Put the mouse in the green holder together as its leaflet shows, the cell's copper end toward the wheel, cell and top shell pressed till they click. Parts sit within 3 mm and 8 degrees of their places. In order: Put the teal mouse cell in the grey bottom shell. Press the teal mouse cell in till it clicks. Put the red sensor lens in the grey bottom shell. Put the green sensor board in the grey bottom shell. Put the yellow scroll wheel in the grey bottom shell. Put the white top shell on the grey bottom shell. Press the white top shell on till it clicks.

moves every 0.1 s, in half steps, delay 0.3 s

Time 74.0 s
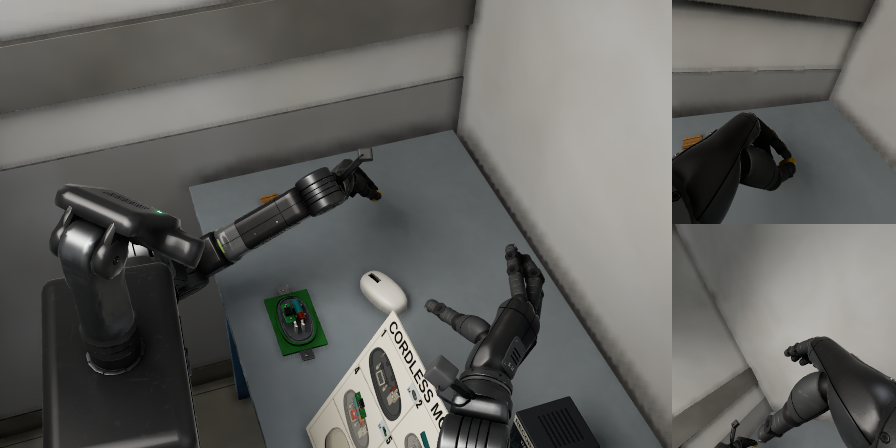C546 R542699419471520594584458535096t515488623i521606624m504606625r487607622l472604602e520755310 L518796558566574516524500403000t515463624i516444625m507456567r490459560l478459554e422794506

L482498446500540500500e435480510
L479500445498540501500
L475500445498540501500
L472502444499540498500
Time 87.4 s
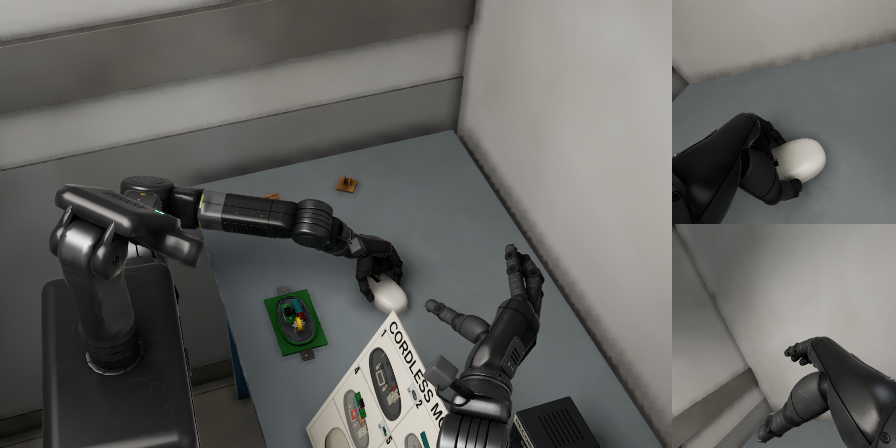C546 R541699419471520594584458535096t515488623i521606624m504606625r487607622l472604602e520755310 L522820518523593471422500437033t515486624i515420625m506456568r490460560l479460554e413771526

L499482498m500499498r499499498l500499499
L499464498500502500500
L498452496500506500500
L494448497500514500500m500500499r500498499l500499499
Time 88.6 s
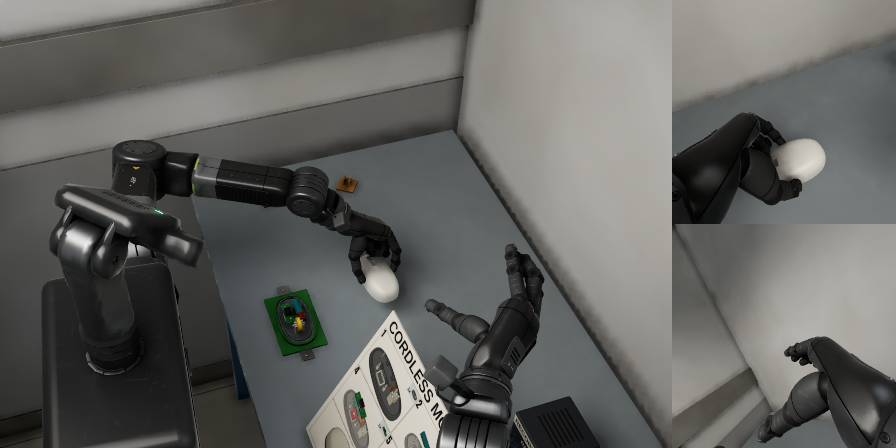C546 R542699419471520594584458535096t515488623i521606624m504606625r487607622l472604602e520755310 L519806517513593467407500462034t515486624i515420625m506455562r490457556l478458551e412755533

L486486491500538500500
L486486491500540500500
L485486492500540500500
L485486490500540500500
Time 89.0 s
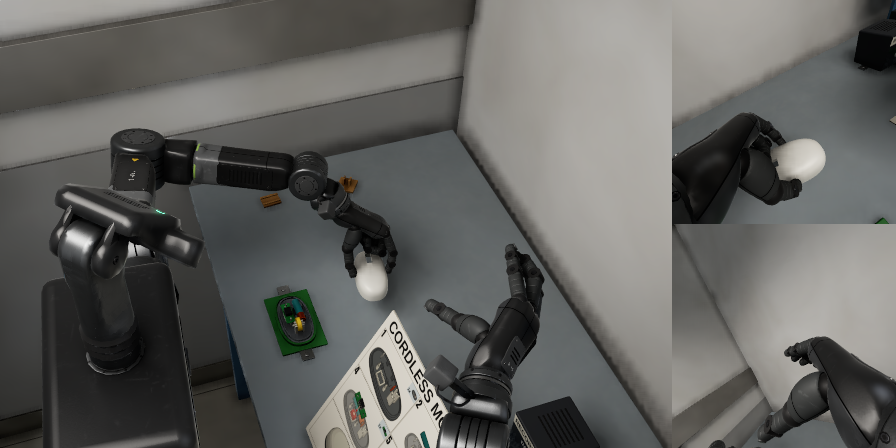C546 R542699419471520594584458535096t515488623i521606624m504606625r487607622l472604602e520755310 L515804515504593464401500488034t515486624i515420625m506455562r490457556l478458551e412752534

L485488490500540500500
L485490490498540501500
L485490490498540501500
L485490490500540500500
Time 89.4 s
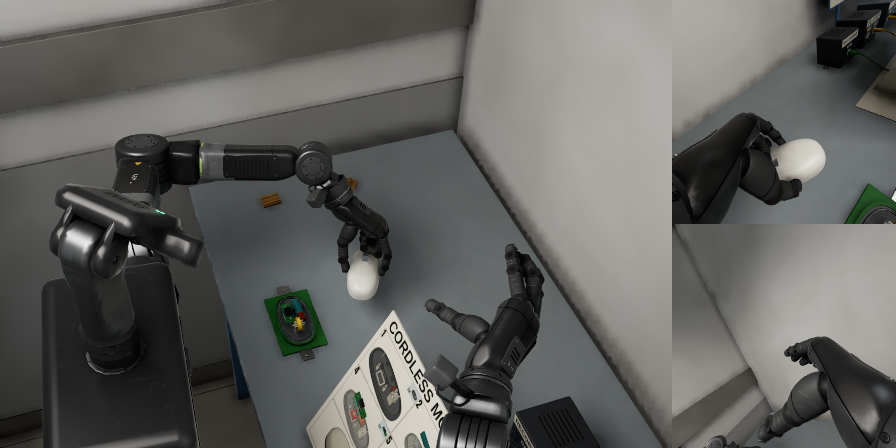C546 R542699419471520594584458535096t515488623i521606624m504606625r487607622l472604602e520755310 L512801514494593465401500516034t515486624i515420625m506455562r490457556l478458551e414754533

L485490490500540500500
L485490490500540500500
L484492491500538500500
L484492491500538500500
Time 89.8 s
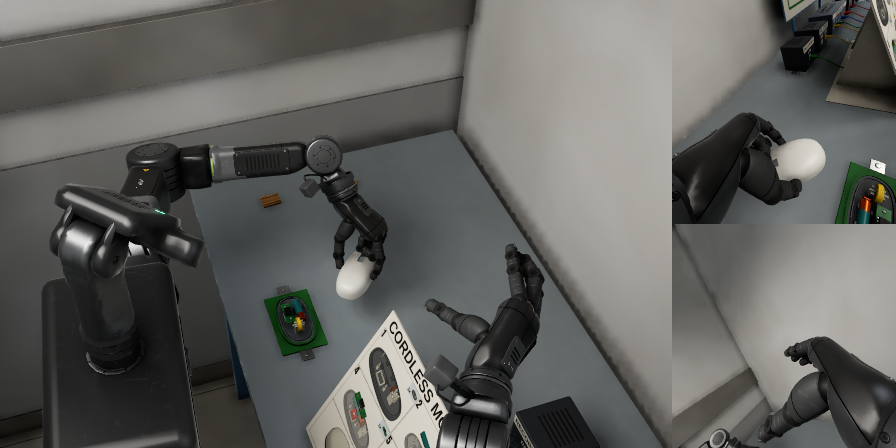C546 R542699419471520594584458535096t515488623i521606624m504606625r487607622l472604602e520755310 L509799513484593467410500543034t515486624i515420625m506455562r490457556l478458551e419759532

L484492491500540500500
L485492490500540500500
L485494490501540502500
L485496490501538502500
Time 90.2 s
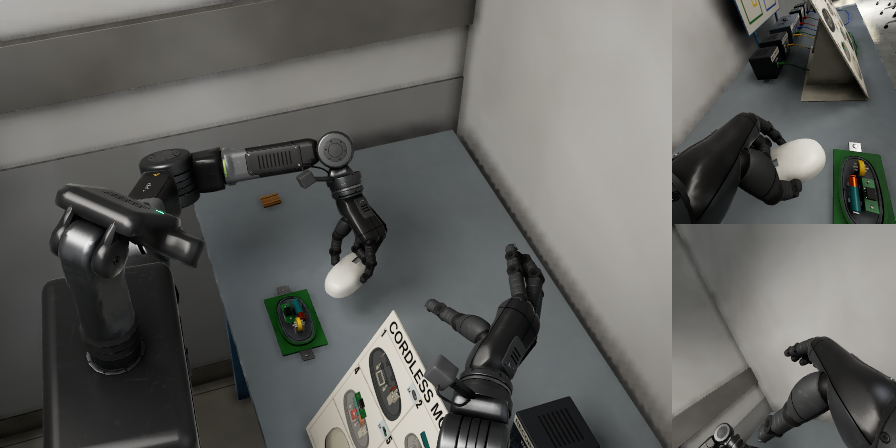C546 R542699419471520594584458535096t515488623i521606624m504606625r487607622l472604602e520755310 L505798511475593473428500569034t515486624i515420625m506455562r490457556l478458551e427762531

L483496489500538500500
L483496489500538500500
L483496489500540500500
L484496488500540500500e525490500
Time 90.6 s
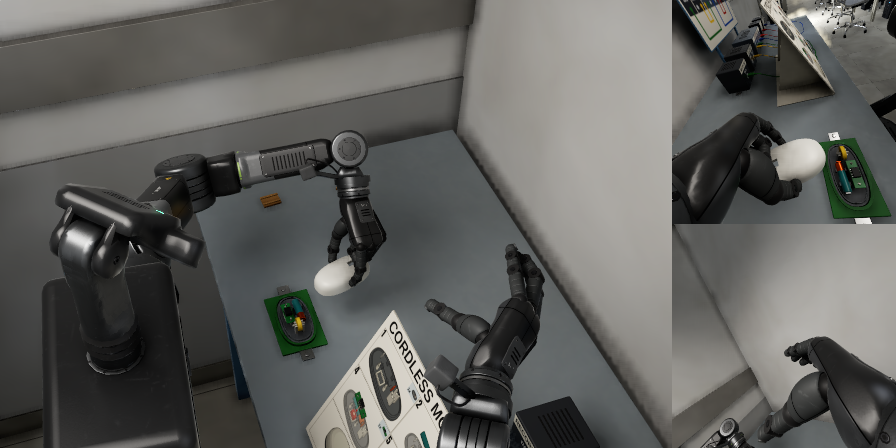C546 R542699419471520594584458535096t515488623i521606624m504606625r487607622l472604602e520755310 L502797510469593480447500585034t515486624i515420625m506455562r490457556l478458551e432763530

L483496489501540502500e522482504
L484496491501538502500e521480505
L484500491500538500500e518484504
L483500489500538500500e515482503
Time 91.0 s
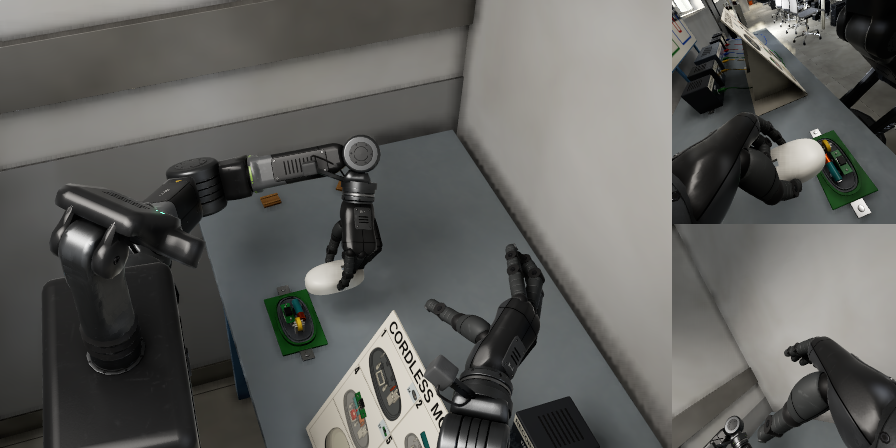C546 R542699419471520594584458535096t515488623i521606624m504606625r487607622l472604602e520755310 L498797508465593491475500597034t515486624i515420625m506455562r490457556l478458551e438762530

L481500490500540500500e515482503
L483500489500540500500e517482502
L483502489500538500500e514486501
L483500489500538500500e513486502
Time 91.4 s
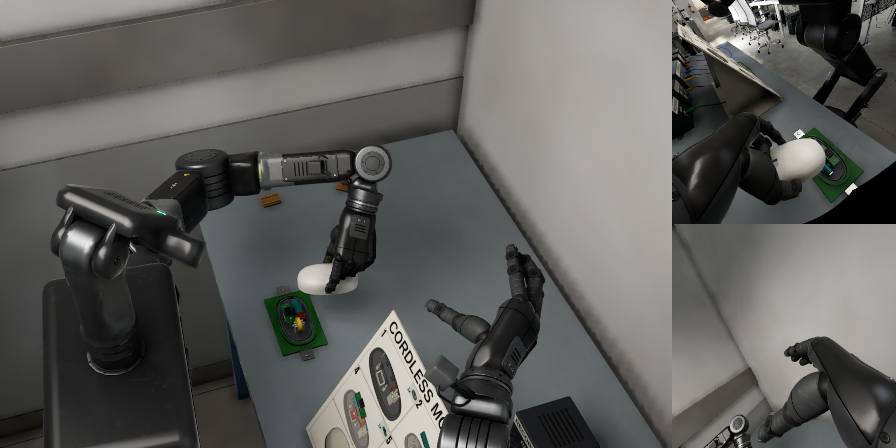C546 R542699419471520594584458535096t515488623i521606624m504606625r487607622l472604602e520755310 L495798507463593501503500600034t515486624i515420625m506455562r490457556l478458551e442758530

L481502490500538500500e512488501
L481502490500540500500e513484502
L480502488500540500500e513480502
L480504488500538500500e514476504
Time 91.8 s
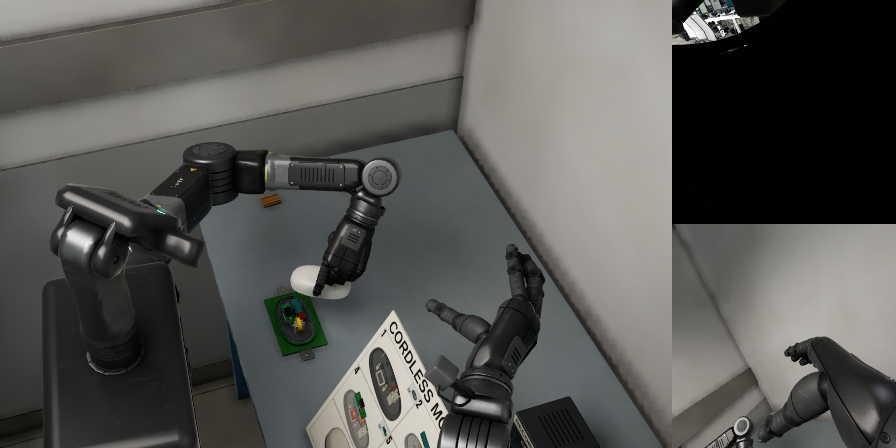C546 R542699419471520594584458535096t515488623i521606624m504606625r487607622l472604602e520755310 L492798505465593510527500596034t515486624i515420625m506455562r490457556l478458551e444756531

L481504490500538500500e511476503
L481506490500538500500e513480502
L481506490500540500500e510484501
L481508490500540500500e512484501
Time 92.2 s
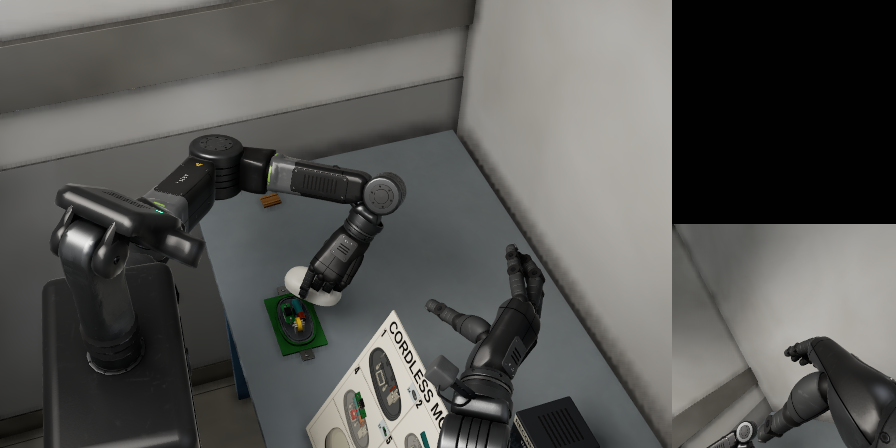C546 R542699419471520594584458535096t515488623i521606624m504606625r487607622l472604602e520755310 L489799504469593519553500585034t515486624i515420625m506455562r490457556l478458551e446752531

L481506490500538500500e513482500
L481508490500538500500e509488500
L481510490500538500500e509490500
L482514492500536500500e509490500
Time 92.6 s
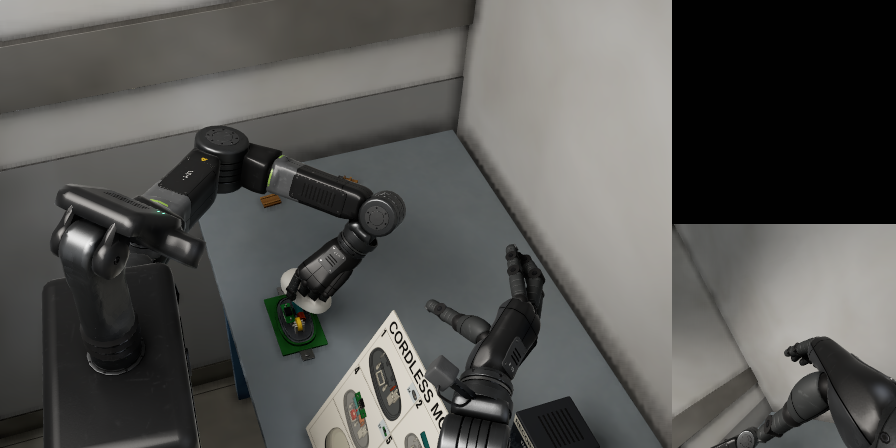C546 R542699419471520594584458535096t515488623i521606624m504606625r487607622l472604602e520755310 L485801502476593528576500565034t515486624i515420625m506455562r490457556l478458551e449747532

L483518493500532500500e509488500
L488526495498524501500e511488499
L491530496500514500500e512494496
L496526497500506500500e510496497
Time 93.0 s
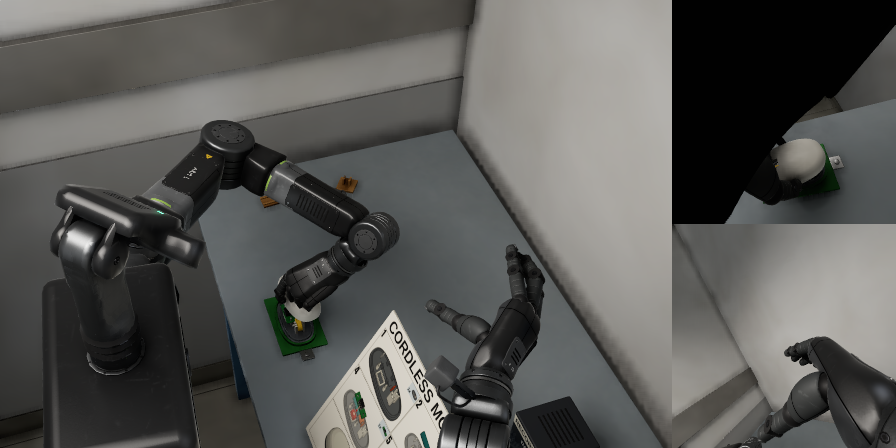C546 R542699419471520594584458535096t515488623i521606624m504606625r487607622l472604602e520755310 L482804501484593533589500545034t515486624i515420625m506455562r490457556l478458551e451746532

L497516499e508494498
L499506498
hold
hold
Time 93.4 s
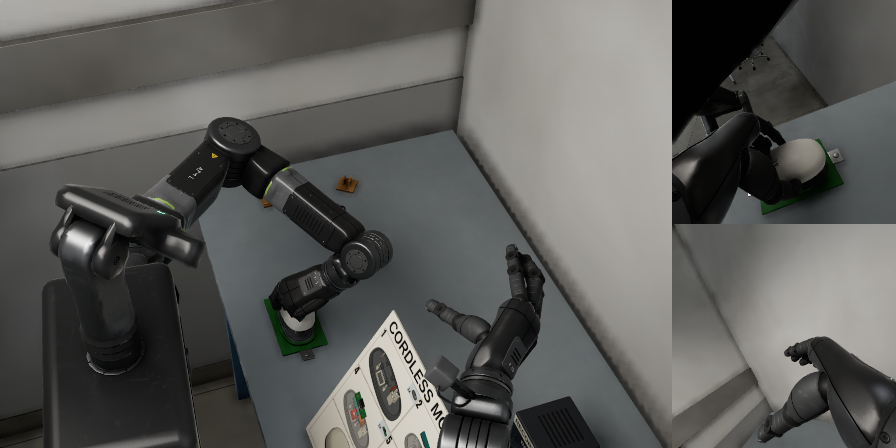C546 R542699419471520594584458535096t515488623i521606624m504606625r487607622l472604602e520755310 L481810500487593534594500534034t515486624i515420625m506455562r490457556l478458551e453744531

hold
L497500499
L497504499e504492500
L496510497e506492499
L498514496e508494498
